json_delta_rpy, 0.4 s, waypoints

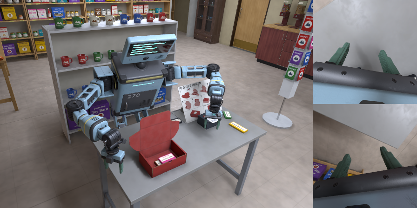R 602 -347 123, 0 0 -100, 71 71 0, 74. L 485 385 118, 11 -8 -99, -54 -84 1, 74. Base. Camera 1467 -546 1014, -78 39 -49, 43 90 4

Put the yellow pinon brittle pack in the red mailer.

{"right": {"position": {"x": 0.0, "y": -0.1, "z": 0.3}}, "left": {"position": {"x": -28.3, "y": 142.9, "z": -3.8}, "rotation": {"roll": -0.4, "pitch": -0.6, "yaw": 19.0}}}
